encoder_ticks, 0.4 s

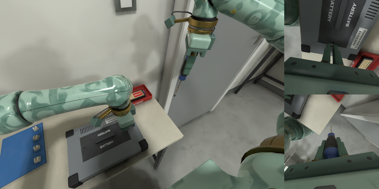R joints 111 70 -75 119 159 -140 -125, 403 -330 274, 1 0 -100, 78 -63 0, 29. L joints 94 0 -95 95 115 -103 38, 398 -76 78, 0 -1 -100, 100 0 0, 8. Torso joints 270. Base. Camera 166 -36 505, 61 -31 -73, -45 -89 0
3308,2846,1193,3403,3861,455,628,29,3118,2051,967,3130,3357,876,2477,8,270,0,0,2048

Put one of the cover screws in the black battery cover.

3309,2846,1192,3403,3862,454,628,0,3096,2049,960,3114,3332,887,2460,5,270,0,0,2048
